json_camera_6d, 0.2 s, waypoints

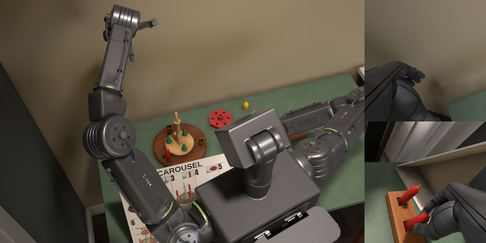R 264 190 1544, 6 59 80, -78 53 -33, 7, tips 13 25 105, 13 52 106, 6 36 63, -8 34 55, -18 33 50. L -166 -212 1226, 6 59 80, 48 69 -54, 81, tips 13 10 103, 18 -89 104, 3 -90 105, -11 -90 102, -24 -88 86. Base. Camera 1439, -6 -59 -80
{"right": {"position": [0.264, 0.190, 1.544], "rotation": [0.627, 0.603, -0.494, -0.777, 0.534, -0.334], "gripper": 0.007, "thumb": [0.013, 0.025, 0.105], "index": [0.013, 0.052, 0.106], "middle": [0.006, 0.036, 0.063], "ring": [-0.008, 0.034, 0.055], "little": [-0.018, 0.033, 0.050]}, "left": {"position": [-0.166, -0.212, 1.226], "rotation": [0.875, -0.419, 0.242, 0.480, 0.688, -0.544], "gripper": 0.081, "thumb": [0.013, 0.010, 0.103], "index": [0.018, -0.089, 0.104], "middle": [0.003, -0.090, 0.105], "ring": [-0.011, -0.090, 0.102], "little": [-0.024, -0.088, 0.086]}, "base": [0.000, 0.000, 0.000]}

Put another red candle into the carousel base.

{"right": {"position": [0.264, 0.189, 1.544], "rotation": [0.627, 0.603, -0.494, -0.777, 0.534, -0.334], "gripper": 0.000, "thumb": [0.013, 0.028, 0.104], "index": [0.014, 0.048, 0.105], "middle": [0.006, 0.036, 0.063], "ring": [-0.008, 0.034, 0.055], "little": [-0.018, 0.033, 0.050]}, "left": {"position": [-0.166, -0.212, 1.226], "rotation": [0.875, -0.420, 0.241, 0.480, 0.688, -0.544], "gripper": 0.081, "thumb": [0.013, 0.010, 0.103], "index": [0.018, -0.089, 0.104], "middle": [0.003, -0.090, 0.105], "ring": [-0.011, -0.090, 0.102], "little": [-0.024, -0.088, 0.086]}, "base": [0.000, 0.000, 0.000]}
